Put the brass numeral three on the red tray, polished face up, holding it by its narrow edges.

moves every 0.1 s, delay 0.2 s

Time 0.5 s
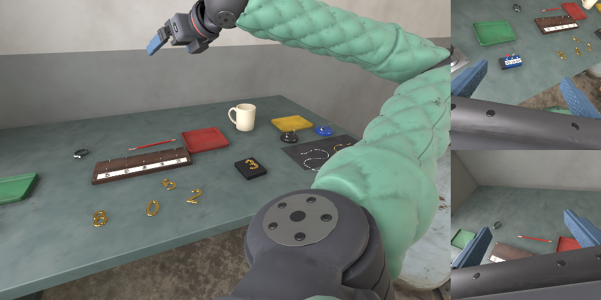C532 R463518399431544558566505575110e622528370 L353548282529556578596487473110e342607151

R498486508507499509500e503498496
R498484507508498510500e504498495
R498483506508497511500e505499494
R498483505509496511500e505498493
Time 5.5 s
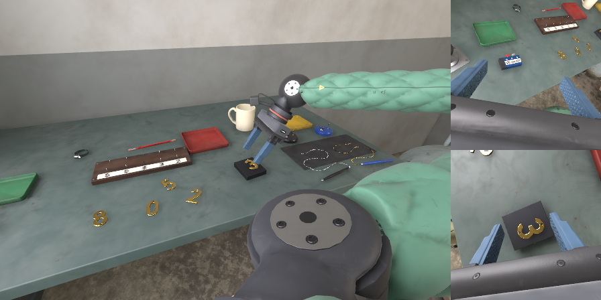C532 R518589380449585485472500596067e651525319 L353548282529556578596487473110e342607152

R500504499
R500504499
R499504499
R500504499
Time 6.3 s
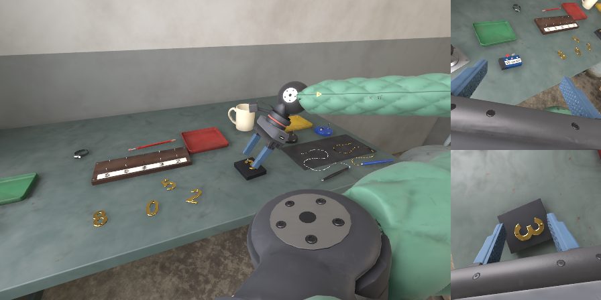C532 R518593380449585485472500596063e650526320 L353548282529556578596487473110e342607152

R500502499
R501502499
R501501499
R501501499
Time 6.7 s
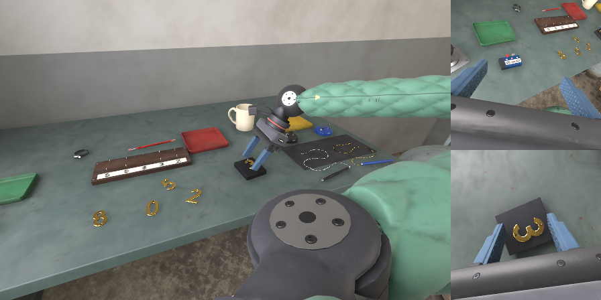C532 R518596380449585485472500596063e650526321 L353548282529556578596487473110e342607152

R500501499
R500501499
R500501498
R501498499
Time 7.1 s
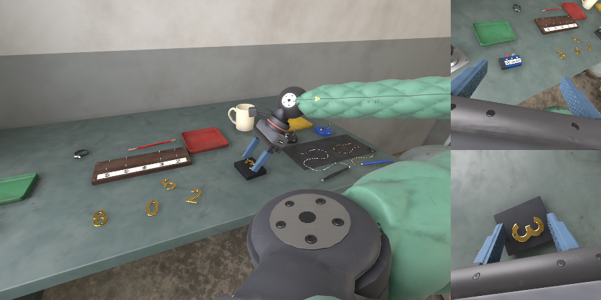C532 R518597380449585485472500596063e650526321 L353548282529556578596487473110e342607152

hold
R500499499
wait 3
R500498498500500500460
R500498498500500500460
R501499499500500500460
R501499499
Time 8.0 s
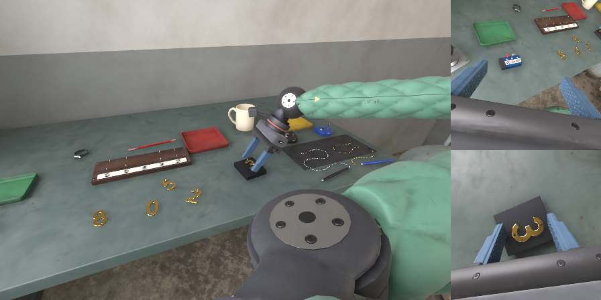C532 R518597380449585485472500596063e650525321 L353548282529556578596487473110e342607152

R501499499500500500490
R500499499500500500490
R500498499500500500490
R500496499
R501493499
R501489499
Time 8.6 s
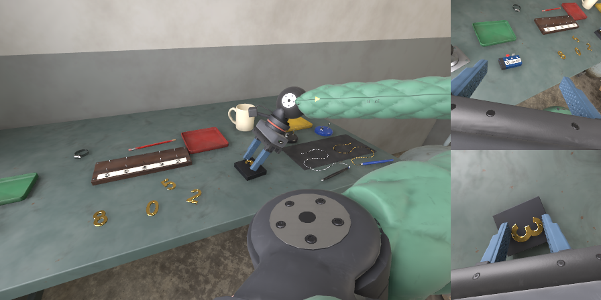C532 R518597380449585485472500596049e650525321 L353548282529556578596487473110e342607152

R498487501500501500500
R494486505500503500500
R487488513500506500500
R479491522501508500500
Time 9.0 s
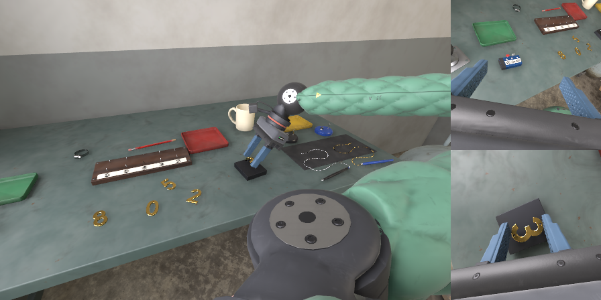C532 R518593380449585485473500596049e650525321 L353548282529556578596488473110e342607152

R473495528501509500500
R470496531500510500500e479493543
R469497533500511501500e478496543
R468498533501512501500e475496543
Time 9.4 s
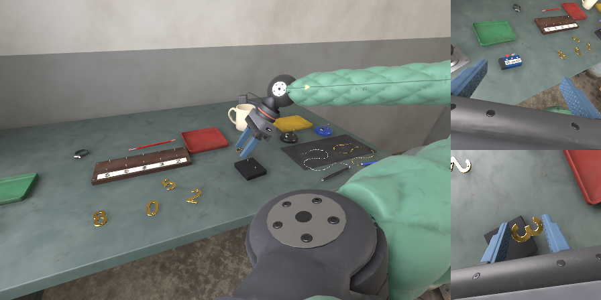C532 R509590389448585491483500598049e645521331 L353548282529556578596487473110e342607152

R469498533501512500500e474496542
R469498533501511500500
R469499533501511500500
R469499533501511501500
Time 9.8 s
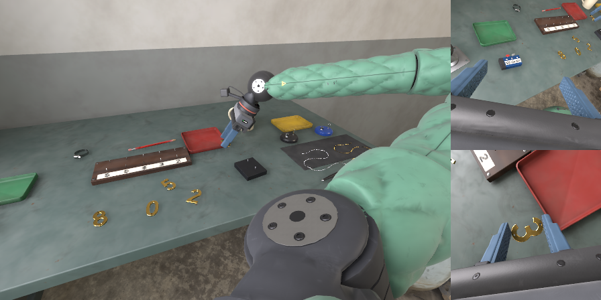C532 R496590403447585499499501600049e636519348 L353548282529556578596487473110e342607151

R471501531501511501500
R475506527501510500500
R482510519501508500500
R490513510500506500500e486508518
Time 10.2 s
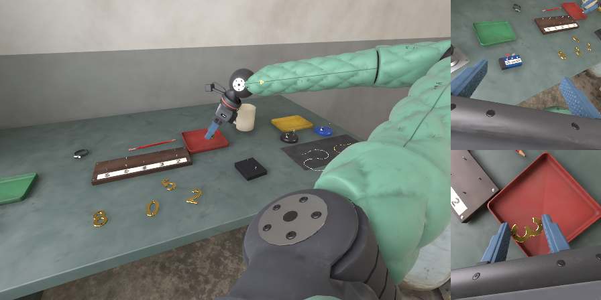C532 R483591418448585507515501599049e625519363 L353548282529556578596487473110e342607151

R498509503
R500503500
R501499499
hold
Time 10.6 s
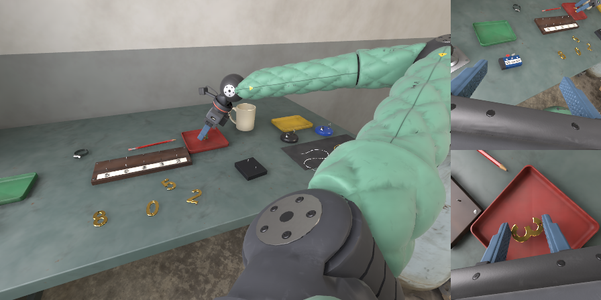C532 R478596423449585512524501597049e620521369 L353548281529556578596487473110e342607151

hold
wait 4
R501499499
R501501499
R501503499
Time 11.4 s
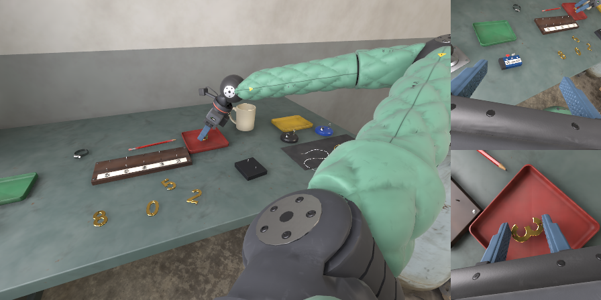C532 R478596423449585512523501597049e620521369 L353548281529556578596487473110e342607151

R501504499
R501503499
R500503499
R500502499
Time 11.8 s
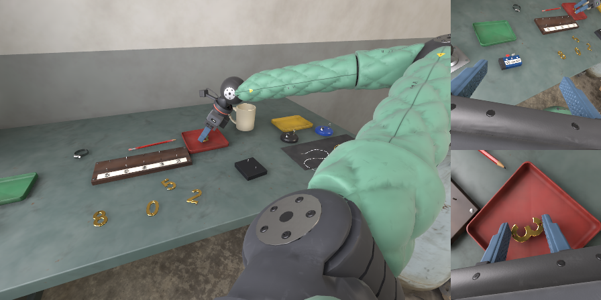C532 R478598424449585512523501597049e620521370 L353548282529556578596487473110e342607151

R500501499
R501500498
R501500498
R500498499
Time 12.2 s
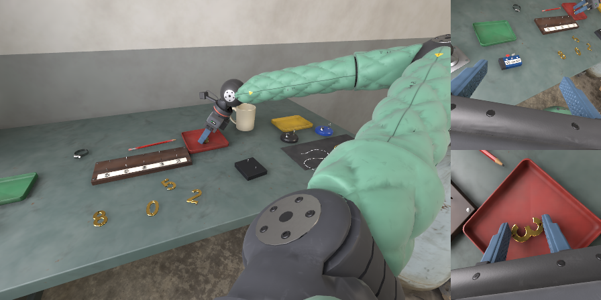C532 R478599424449585512523501597049e619521370 L353548282529556578596487473110e342607151

R500498499
hold
hold
hold
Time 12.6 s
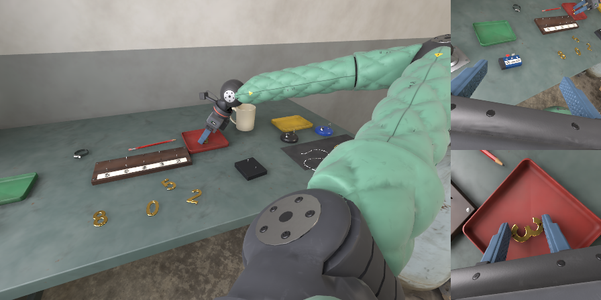C532 R478600424449585512523501597049e619521370 L353548282529556578596487473110e342607151

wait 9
R500498499501501500514
hold
R500498498500500500500
R501498499
R501498499
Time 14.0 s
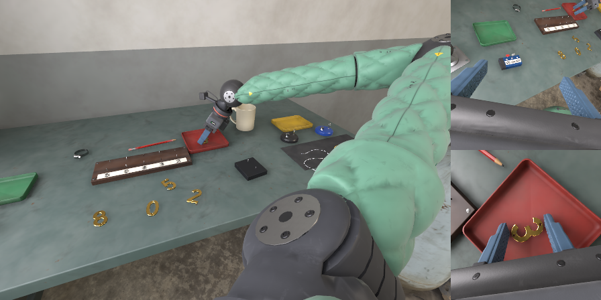C532 R478600423449585513524500597063e619521370 L353548282529556578596487473110e342607151

hold
R500495499
R500491499
R502482498
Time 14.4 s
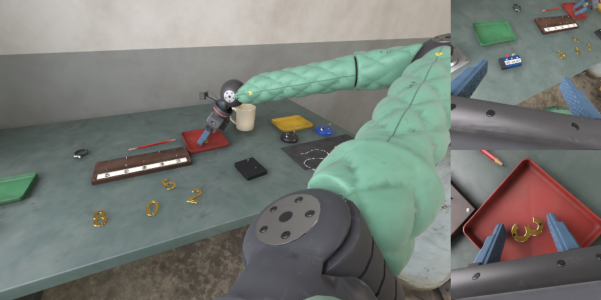C532 R478599423449585512524500597063e619521370 L353548282529556578596487473110e342607151

R506471497
R513460496
R520454494
R522457494
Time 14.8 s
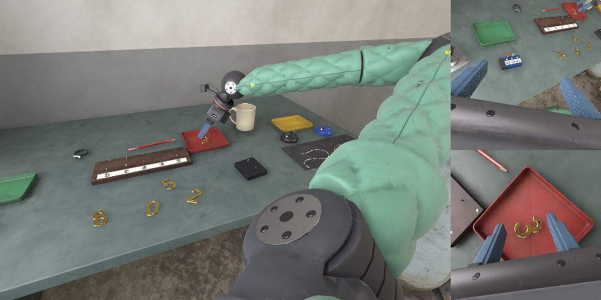C532 R479591423449585512524500597063e621520368 L353548281529556578596487473110e342607151

R520466495e513499484
R513479496
R506490498
hold
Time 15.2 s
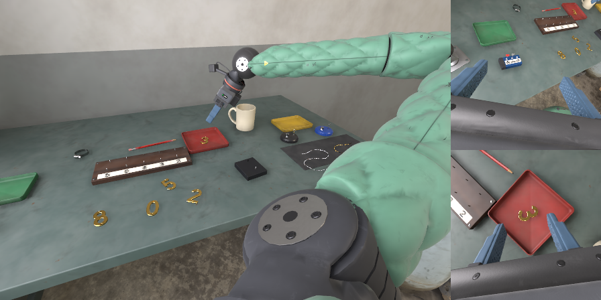C532 R488575421449585513524500597063e628516358 L353548282529556578596488473110e342607151

hold
hold
hold
hold
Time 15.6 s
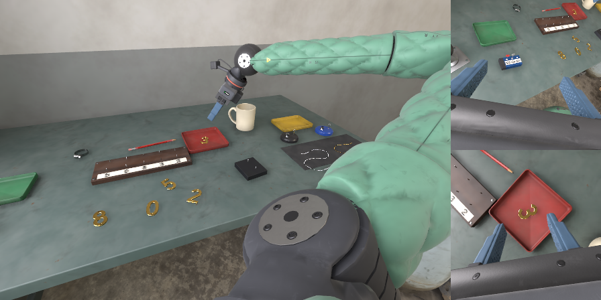C532 R488574421449585512524500597063e629516356 L353548282529556578596487473110e342607151

hold
hold
hold
hold
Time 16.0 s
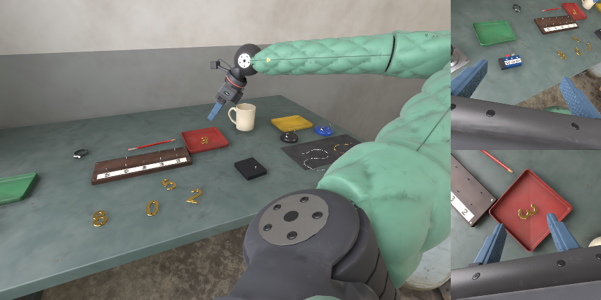C532 R488574421449585512524500597063e629516356 L353548282529556578596487473110e342607151

hold
hold
hold
hold
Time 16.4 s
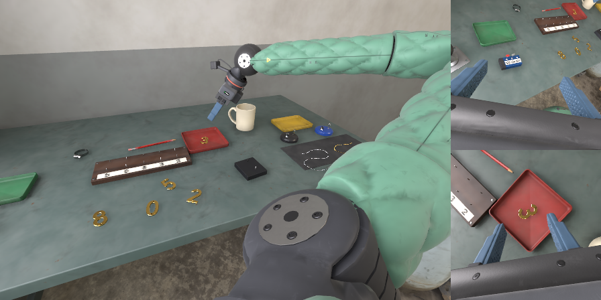C532 R488574421449585512524500597063e629516356 L353548282529556578596487473110e342607151

done
